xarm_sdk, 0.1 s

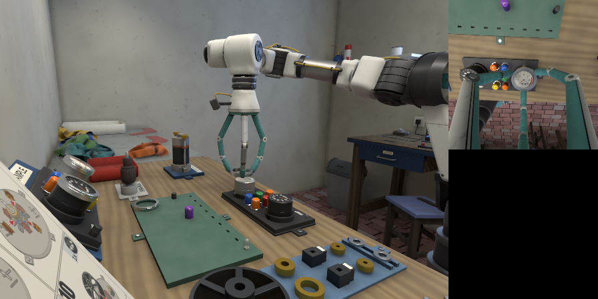R 500 -241 935, 1 0 -100, -30 -95 -1, 55, tips 0 -32 199, 30 18 199, -29 18 199. Camera 746 386 1126, -30 -93 -20, -95 30 1
arm.set_servo_cartesian([499.5, -240.9, 935.3, -179.7, -0.3, -17.5])
arm.set_gripper_position(266)
arm.move_thumb(0.0, -31.8, 198.6)
arm.move_index(30.5, 17.7, 199.3)
arm.move_middle(-29.1, 17.9, 199.2)

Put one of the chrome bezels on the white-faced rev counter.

arm.set_servo_cartesian([488.3, -244.4, 929.7, -179.9, 0.2, -17.5])
arm.set_gripper_position(193)
arm.move_thumb(0.0, -22.3, 196.5)
arm.move_index(15.9, 9.1, 195.6)
arm.move_middle(-15.2, 10.5, 196.2)
